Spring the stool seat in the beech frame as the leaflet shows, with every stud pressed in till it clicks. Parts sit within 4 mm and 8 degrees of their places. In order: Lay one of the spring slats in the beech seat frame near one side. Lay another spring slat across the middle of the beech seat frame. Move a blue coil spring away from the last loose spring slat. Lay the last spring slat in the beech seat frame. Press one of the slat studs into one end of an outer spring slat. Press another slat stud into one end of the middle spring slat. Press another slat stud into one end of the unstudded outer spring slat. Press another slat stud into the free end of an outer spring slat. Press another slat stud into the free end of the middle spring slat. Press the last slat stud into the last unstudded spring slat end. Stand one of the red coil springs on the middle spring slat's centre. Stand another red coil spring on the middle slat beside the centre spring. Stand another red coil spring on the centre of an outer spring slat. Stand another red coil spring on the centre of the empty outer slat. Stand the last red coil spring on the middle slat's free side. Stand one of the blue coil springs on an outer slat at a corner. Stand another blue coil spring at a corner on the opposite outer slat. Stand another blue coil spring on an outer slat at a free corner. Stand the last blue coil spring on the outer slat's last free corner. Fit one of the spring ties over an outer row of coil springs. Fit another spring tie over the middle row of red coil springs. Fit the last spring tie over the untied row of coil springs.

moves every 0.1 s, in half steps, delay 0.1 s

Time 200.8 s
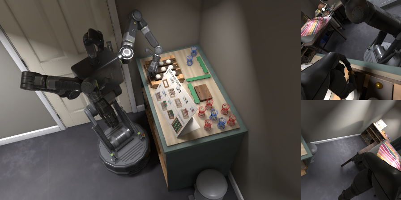C552 R418783446500600500565500424096t515488623i521606624m504606625r487607622l472604602e323729470 L470876608499600499553502585003t519465606i520439608m507455562r490457556l478458551e446774661

L505508495t503481490i503519487
L503508496t503480489i504520486
L500512498
L498516498m500500499
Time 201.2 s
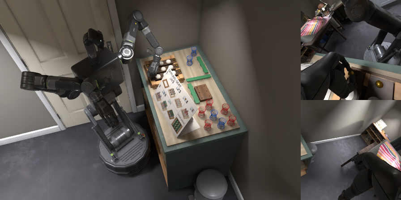C552 R418783446500600500565500424096t515488623i521606624m504606625r487607622l472604602e323729470 L471878607499600499553502585003t520465606i518439607m507455563r490457556l478458551e447775661

L499520496
L501522496
L500522498
L500520498
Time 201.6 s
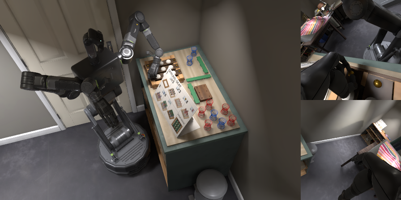C552 R418783446500600500565500424096t515488623i521606624m504606625r487607622l472604602e323729470 L471882607499600499553502585003t520465606i518439607m507455562r490457556l478458551e450777661

L498518498
L500516498500500500500
L500518498
L500518498t500479488i504519489
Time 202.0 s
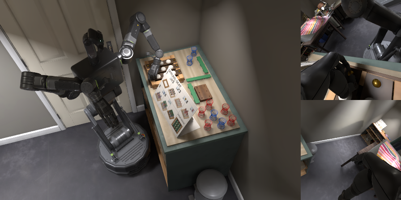C552 R417783445500600500565500424096t515488623i521606624m504606625r487607622l472604602e323729470 L471885607499600498553502585003t520466605i518439606m507455562r490457556l478458551e452779661

hold
hold
L500510500t500489495i502510496
L500504500t500500501i500501500
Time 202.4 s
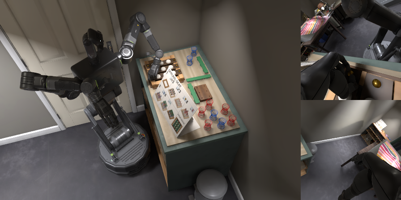C552 R417784445500600500565500424096t515488623i521606624m504606625r487607622l472604602e323729470 L471885607499600498553502585004t520466605i518439606m507455562r490457556l478458551e452779661

L500502500t500501500i500499500
L500500500t500502501
L500490500t500504502i499498500
L500478498t500504501i499497500
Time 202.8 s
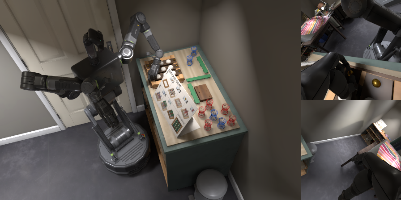C552 R418783445500600500565500424096t515488623i521606624m504606625r487607622l472604602e323729470 L471885607499600498553502585005t520467605i518438606m507455562r490457556l478458551e452779661

L500460498t498506500i499494500m500501504r500501504l500501503
L498444498t498505500i499495501m500501506
L499436496t498504500m500500506r500502507l501502506
L499434496m500500506e464464497
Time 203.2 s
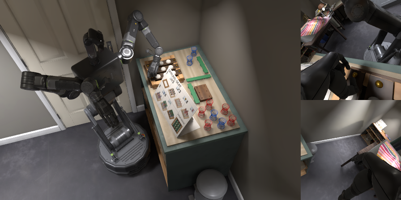C552 R418783446500600500565500424096t515488623i521606624m504606625r487607622l472604602e323729470 L471877607499600498553502585014t519474606i517432607m507456567r490458559l478459554e447775661

L500434498t499501501m500500506r500500503l500500503e464464495
L500434498r500500502l500500502
L500436498r500500502l500500502
L501440496
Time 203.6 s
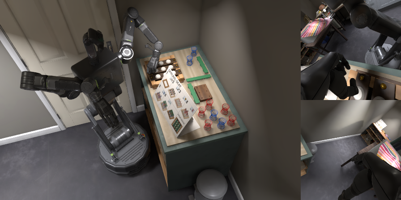C552 R418783446500600500565500424096t515488623i521606624m504606625r487607622l472604602e323729470 L471864607499600498553502585016t518475607i517432607m507456573r490459564l478460558e440768660

L501460496r500500502
hold
hold
L500500498
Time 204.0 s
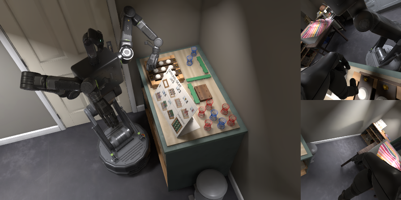C552 R417783446500600500565500424096t515488623i521606624m504606625r487607622l472604602e323729470 L471857607499600498553502585016t518475607i517432607m507456574r490459566l478461559e435765659

L500498498
L505484497
L511460494
L532436490
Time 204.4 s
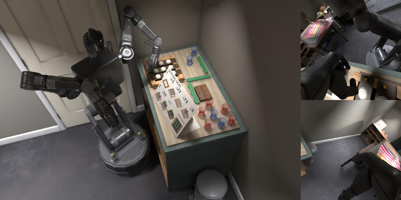C552 R418783446500600500565500424096t515488623i521606624m504606625r487607622l472604602e323729470 L471855607499600498553502585016t518475607i517432607m507456574r490459566l478460559e435765659

L560426483
L586422478e544524506
L597420474e557548511
L601418474502500500500e566540505
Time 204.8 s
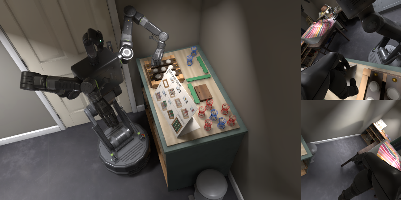C552 R417783445500600500565500424096t515488623i521606624m504606625r487607622l472604602e323729470 L484841604499600498553502585016t518475607i517432607m507456574r490459566l478460559e438765659

L598418476
L596418476
L597416472502500498500
L591422473
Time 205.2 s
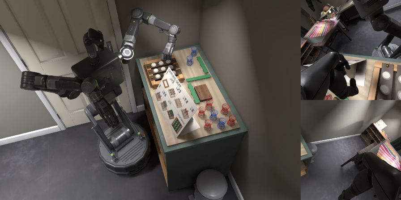C552 R418783446500600500565500424096t515488623i521606624m504606625r487607622l472604602e323729470 L503825600499600499553501585016t518475607i517432607m507456574r490459566l478460559e452770658

L582430475
L558450483
L531474490
hold
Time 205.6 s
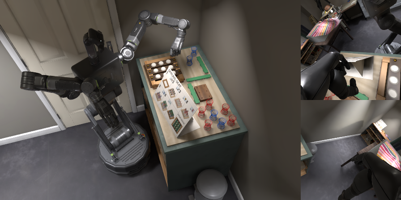C552 R418783445500600500565500424096t515488623i521606624m504606625r487607622l472604602e323729470 L517813597499600500553500585016t518475607i517432607m507456574r490459566l478460559e467772652

L498498498
L498498498
hold
B505497500
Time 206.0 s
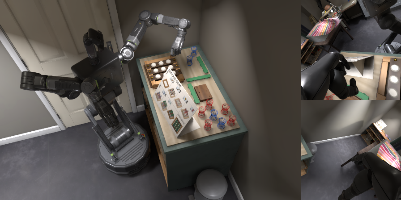C552 R417783446500600500565500424096t515488623i521606624m504606625r487607622l472604602e322729470 L517813597500600500553500585016t518475607i517432607m507456574r490459566l478460559e468772652

B513493501
B523487501
B533482502
B542477502
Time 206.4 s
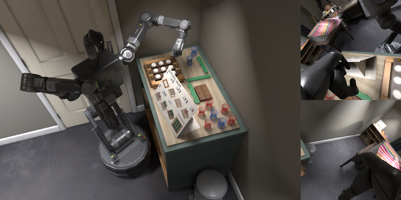C552 R419783440500600500566500425096t515488623i521606624m504606625r487607622l472604602e324729464 L519813591500600500553501585016t518475607i517432607m507456574r490459566l478460559e470772647

B548473503
B553470503
B557468503
B560467503
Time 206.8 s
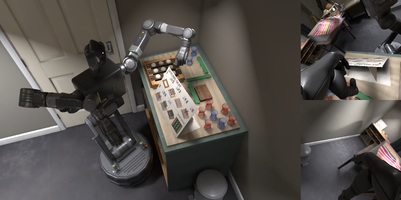C552 R425784415500600500566500425096t515488623i521606624m504606625r487607622l472604602e329729442 L523813567500600500552500585016t518475607i517432607m507456574r490459566l478460559e473772625

B561466503
B560467503
B557468503
B553470503
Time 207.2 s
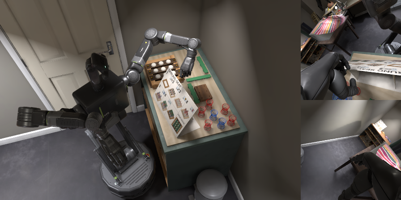C552 R432784387500600500567500426096t515488623i521606624m504606625r487607622l472604602e336729414 L529813540500600500551500586016t518475607i517432607m507456574r490459566l478460559e478772598

B547473502
B541477502
B532482502
B524487502
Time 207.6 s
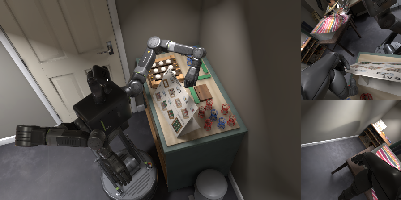C552 R438784367500600501567500426096t515488623i521606624m504606625r487607622l472604602e342729391 L533813521500600500551500586016t518475607i517432607m507456574r490459566l478460559e483772576

B514493501
hold
hold
hold
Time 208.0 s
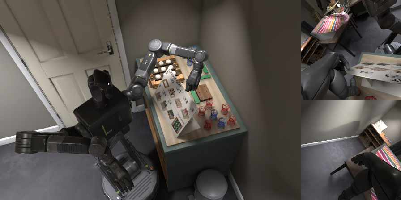C552 R440784360500600501568501426096t515488623i521606624m504606625r487607622l472604602e344729383 L535813514500600500550500586016t518475607i517432607m507456574r490459566l478460559e484772569

hold
hold
hold
Li500499502m500500501
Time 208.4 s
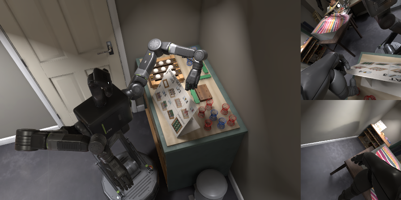C552 R439783361500600500568500426096t515488623i521606624m504606625r487607622l472604602e344729383 L535813515500600500550500586016t518475607i517432607m507456574r490459566l478460559e484772569

Lt500504506i500493509m499500508
Lt501516516i500480517m498493528
R500498500 L500498500t500528517i504470515m499467546
Lt500531509i504474507m500443540
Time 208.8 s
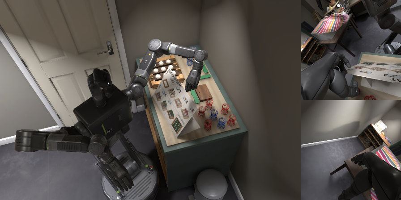C552 R440783361500600500568500426096t515488623i521606624m504606625r487607622l472604602e344729383 L535813515500600500550500586034t518485619i517416622m506454594r490459566l478460559e484772569

Lt498520501i506488500m501447521
Lt497510498i504494498m502470503
Lm501488500
hold
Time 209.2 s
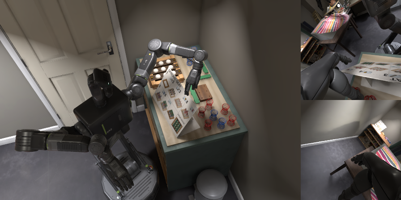C552 R440783361500600500568500426096t515488623i521606624m504606625r487607622l472604602e344729383 L535813515500600500550500586096t516511623i523399626m506397625r490459566l478460559e484772569

hold
hold
hold
L520512504500486500500t500493502i501500500m500502500
L542528515500472500500t500488502i500505500m500508500
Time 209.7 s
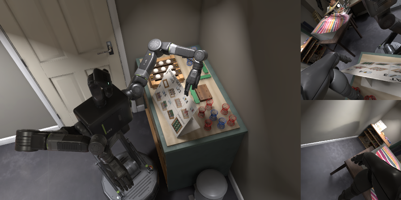C552 R440783361500600500568500426096t515488623i521606624m504606625r487607622l472604602e344729383 L535813515500600500550500587096t515512623i523398626m506394626r490459566l478460559e484772569

L560540524500460500500t500485501i500509500m500512500
L568546527500454500500t500489500m500511500
L568546527500450498500t500492499m500511500
L564544526502450498500t500497500i500505499m500510500
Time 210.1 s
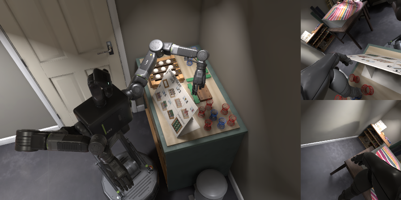C552 R440783361500600500568500426096t515488623i521606624m504606625r487607622l472604602e344729383 L547821521499600499524501597073t515496625i523408626m506406626r490459566l478460559e485774569

L560540524502450498500t500497500i500502500m500505500
L559538521500448498500t500498500i500503500m500504500
L557536521500448498500i500503500e503496497
L555538520500448498500i500503500e505494495
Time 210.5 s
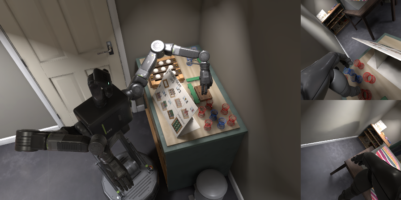C552 R440783361500600500568500426096t515488623i521606624m504606625r487607622l472604602e344729383 L559830526499600500489500599064t515492625i523411626m506414626r490459566l478460559e486775569

L551542520500450498500i500503500
L549546519500450498500t500496500i500500499m500502500r500500499
L542554515500450498500t500500499m500500499r500501500
L536564512500448498500t500501500i500501500m500499500
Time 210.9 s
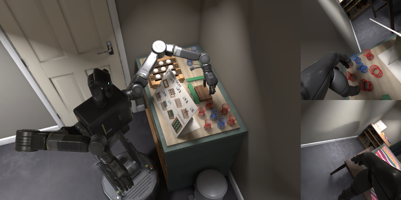C552 R440783361500600500568500426096t515488623i521606624m504606625r487607622l472604602e344729383 L568837530500600500460500592060t515491624i523415626m506416626r490459566l478460559e488774568

L527578508500448500500t500502500
L521584505502450500500
L514590501502454498500
L508588500500460498500
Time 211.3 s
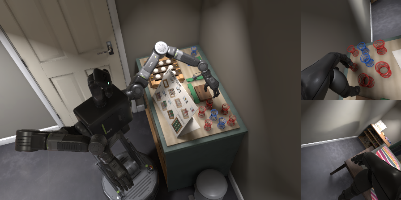C552 R440783361500600500568500426096t515488623i521606624m504606625r487607622l472604602e344729383 L575854533499600500428500569061t515491624i523415626m506415626r490460566l478460559e490775566

L504578499500470498500
L500562498500478498500
L500534498
L499512496500494500500
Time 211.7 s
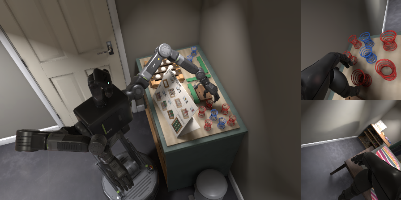C552 R440783361500600500568500426096t515488623i521606624m504606625r487607622l472604602e344729383 L576869533500600500415500553061t515491624i523416626m506415626r490460566l478460559e494777564

hold
L499498496502500500500
L498498498
hold
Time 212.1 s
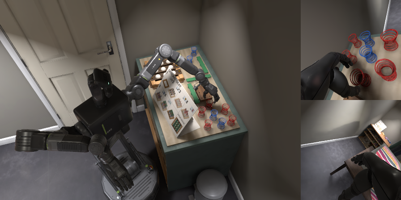C552 R440783361500600500568500426096t515488623i521606624m504606625r487607622l472604602e344729383 L576870533500600500415500552061t515491624i523416626m506415626r490460566l478460559e495777564

hold
L500512498
L500528498500502500500
L499534496
L501528496
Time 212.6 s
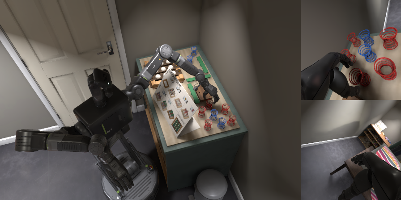C552 R440783361500600500568500426096t515488623i521606624m504606625r487607622l472604602e344729383 L576873533500600500415500553061t515491624i523416626m506415626r490460566l478460559e496779564

L500520498
L498514498
L498508498
hold
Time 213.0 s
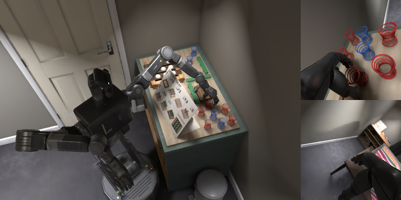C552 R440783361500600500568500426096t515488623i521606624m504606625r487607622l472604602e344729383 L576877533500600500415500553061t515491624i523416626m506415626r490460566l478460559e497782563

hold
hold
Lt500494500i500505500m500506500
Lt500488500i500511500m500511500
Lt500488500i500511500m500512500
